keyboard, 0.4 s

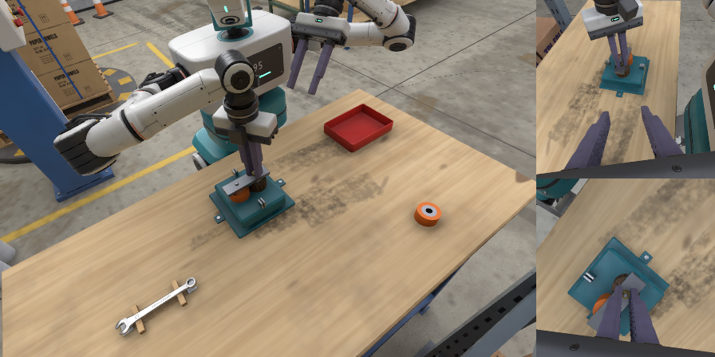R -86 510 495, 0 100 0, 92 0 -40, 12. L 46 401 676, -38 76 -53, -81 0 59, 52. Camera 1488, -7 74 67, 99 10 0

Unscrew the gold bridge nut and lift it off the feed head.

R> q38 x12
